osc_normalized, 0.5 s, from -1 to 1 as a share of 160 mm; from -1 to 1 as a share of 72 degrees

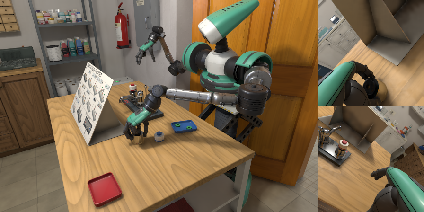R 302 -453 200, 0 0 -100, 100 0 0, 96, tips 15 -12 123, 24 105 124, 6 106 125, -10 40 66, -21 39 60. L 634 108 35, 0 0 -100, -96 28 0, 42, tips 15 -16 124, 24 -73 126, 6 -74 125, -10 -42 56, -22 -42 51. Base. Camera 904 801 519, -43 -79 -43, -87 49 -3

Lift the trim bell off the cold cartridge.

[0.000, 0.000, 0.000, 0.000, 0.000, 0.000, -1.00, 0.000, 0.000, 0.000, 0.000, 0.000, 0.000, 0.000, 0.000, 0.000, 0.000, 0.000, 0.000, 0.000, 0.000, 0.000, -0.002, 0.005, 0.057, 0.000, 0.000, 0.000, -0.04, -0.007, 0.118, 0.014, 0.004, -0.078, 0.011, -0.004, -0.073, 0.010, 0.000, 0.000, 0.000, 0.000, 0.000, 0.000, 0.000, 0.000, 0.000]
